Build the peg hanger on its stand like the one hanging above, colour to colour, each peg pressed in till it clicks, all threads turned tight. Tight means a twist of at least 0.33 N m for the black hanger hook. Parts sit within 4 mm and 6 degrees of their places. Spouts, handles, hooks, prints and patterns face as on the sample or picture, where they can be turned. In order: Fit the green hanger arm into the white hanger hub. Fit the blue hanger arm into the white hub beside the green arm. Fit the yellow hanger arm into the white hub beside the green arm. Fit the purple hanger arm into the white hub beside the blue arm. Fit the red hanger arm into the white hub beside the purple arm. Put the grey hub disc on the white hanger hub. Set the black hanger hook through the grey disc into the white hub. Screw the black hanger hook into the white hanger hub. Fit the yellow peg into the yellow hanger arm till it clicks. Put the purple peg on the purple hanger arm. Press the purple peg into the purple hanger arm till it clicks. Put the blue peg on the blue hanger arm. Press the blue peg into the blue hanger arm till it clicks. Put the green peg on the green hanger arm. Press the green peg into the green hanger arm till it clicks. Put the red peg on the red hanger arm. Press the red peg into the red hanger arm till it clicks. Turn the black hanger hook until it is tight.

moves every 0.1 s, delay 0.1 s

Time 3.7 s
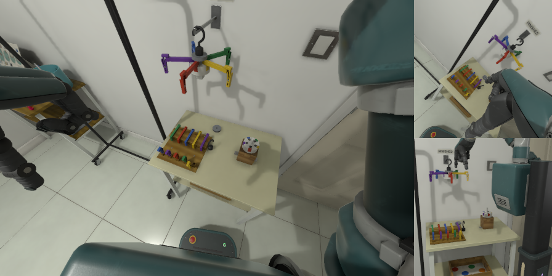C553 R453540277500600500512500599072t515488623i515605624m506543578r490540570l478538562e529488279

R500498498
R500492498r500500498e500492500
R500484499r500500499e500484500
R500477499e500478500
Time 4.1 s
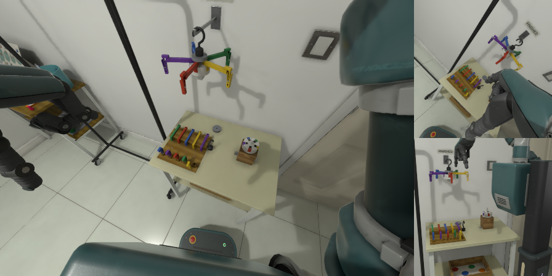C553 R453540277500600500512500599072t515488623i515606624m506543574r490540567l479539559e529488279

R500473499e500477499
R500472498e500477499
R500475499e500477499
R500479499e500478500
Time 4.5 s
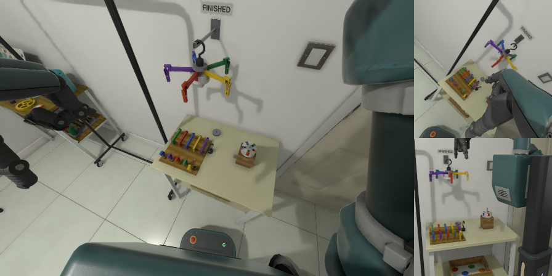C553 R453538277500600500512500599072t515488623i515606624m506543574r490540566l479539559e529488278

R500480499e500478500
R500479498e500478500
R500478498e500478500
R500478498e500479501
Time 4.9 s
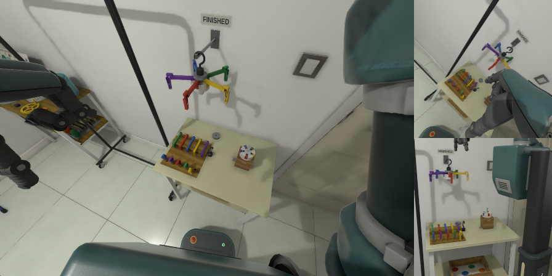C553 R453539277500600500512500599072t515488623i515606624m506543574r490540566l479539559e529488278

R500478499e500479501
R499482499e499479501
R499489499e499483502
hold
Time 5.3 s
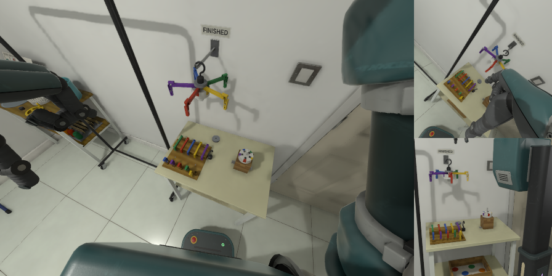C553 R453540277500600500512500599072t515488623i515606624m506543574r490540566l479539559e529488279

hold
hold
hold
hold
hold
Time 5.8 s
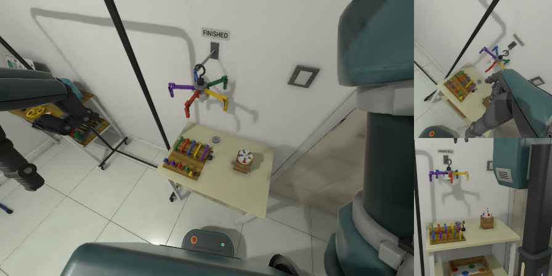C553 R453541277500600500512500599072t515488623i515606624m506543574r490540566l479539559e529488279

R500499501500499500500
R501501507501497500500
R503504516501494499500
R505508526502491498500e512514519
R506512535503488498500e517521526
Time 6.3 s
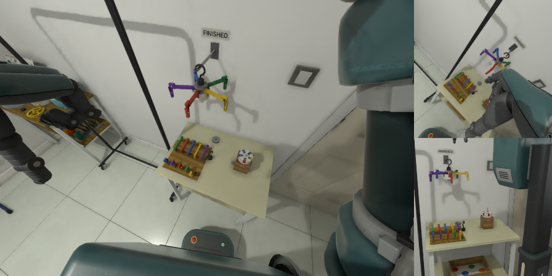C553 R454541281501600501506499600072t515488623i515606624m506543574r490540566l479539559e532491283

R508517543504485497500e521527530
R511523548505482495500e525533532
R514529550507480493500e528540534
R516536549508478492500e530546533
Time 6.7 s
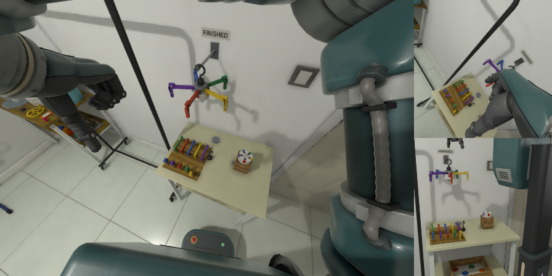C553 R458549300506600508484493599072t515488623i515606624m506543574r490540566l479539559e541504295

R518543547509477490500e531551530
R520548543510477488500e531555526
R520551537510477487500e531558522
R520552529510477487500e530558516
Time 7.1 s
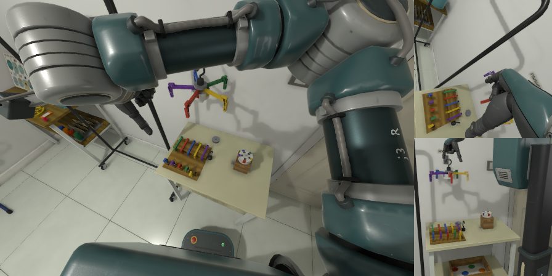C553 R465566319516596523453487587072t515488623i515606624m506543574r490540566l479539559e553525306

R518552521510478487500e528558511
R516549513510480488500e525554506
R513543507509482489500e521548502
R511537503507485490500e519542500
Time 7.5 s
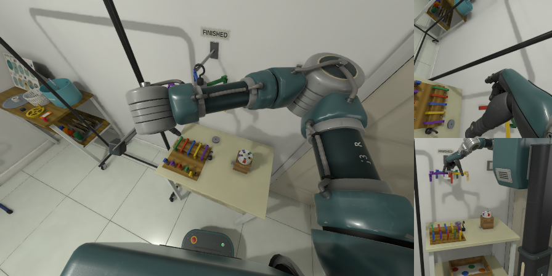C553 R473586329522588541427487568072t515488623i515606624m506543574r490540566l479539559e562547309

R508530500506488492500
R505521498505491495500e512524497
R502512498503495497500e507516498
R501505498501498498500e504509499
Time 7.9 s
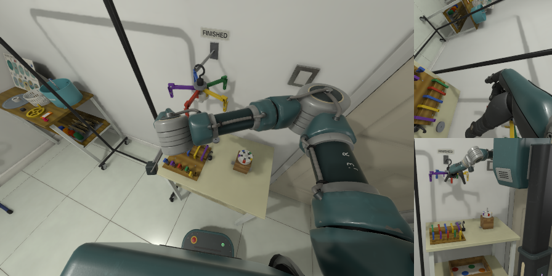C553 R476597330523582552417490554072t515488623i515606624m506543574r490540566l479539559e567557308

hold
hold
hold
hold
hold
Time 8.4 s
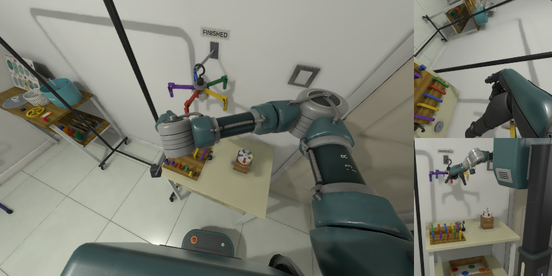C553 R477597330524582552416491554072t515488623i515606624m506543574r490540566l479539559e567557308

R498500499
R497500498
hold
hold
hold
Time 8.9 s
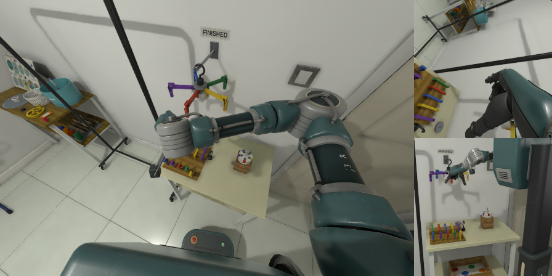C553 R476597329524582552416491554072t515488623i515606624m506543574r490540566l479539559e566557308

B501502504
B502507518
B505515537
B506522552
B507524556
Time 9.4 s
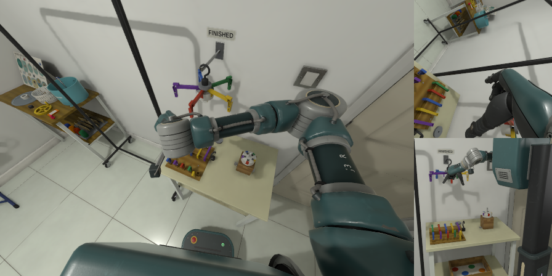C553 R475597330524582552416490554072t515488623i515606624m506543574r490540566l479539559e561557311

R497500500 B506521548
B504513531
hold
hold
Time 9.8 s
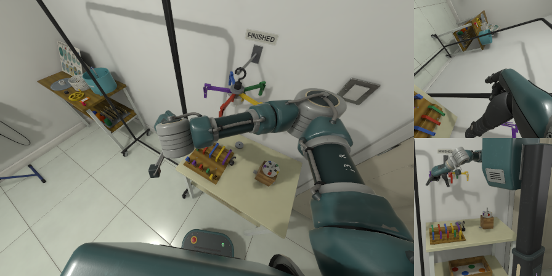C553 R477597329525582552416491554072t515488623i515606624m506543574r490540566l479539559e568557307

hold
hold
hold
hold
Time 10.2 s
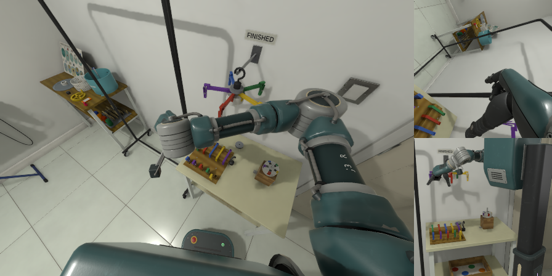C553 R476597330524582552416491554072t515488623i515606624m506543574r490540566l479539559e566557309

hold
hold
hold
hold
